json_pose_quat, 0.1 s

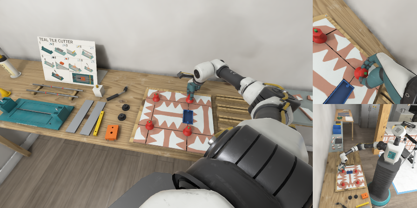R 366 -584 82, -21 18 -96, 72 -63 -28, 25, tips 15 26 124, 24 66 125, 7 67 125, -10 43 56, -22 42 51. Base. Head -40 50. Camera 49 -56 707, 49 -41 -77, -64 -77 0
{"arm": {"position": [0.366, -0.584, 0.082], "rotation": [0.127, -0.902, -0.409, 0.059], "gripper": 0.025, "thumb": [0.015, 0.026, 0.124], "index": [0.024, 0.066, 0.125], "middle": [0.007, 0.067, 0.125], "ring": [-0.010, 0.043, 0.056], "little": [-0.022, 0.042, 0.051]}, "base": [0.000, 0.000, 0.000], "head": [-0.698, 0.871]}

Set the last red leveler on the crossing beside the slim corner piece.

{"arm": {"position": [0.365, -0.584, 0.067], "rotation": [0.126, -0.894, -0.425, 0.061], "gripper": 0.011, "thumb": [0.016, 0.039, 0.121], "index": [0.023, 0.059, 0.124], "middle": [0.006, 0.061, 0.123], "ring": [-0.010, 0.042, 0.056], "little": [-0.021, 0.042, 0.051]}}
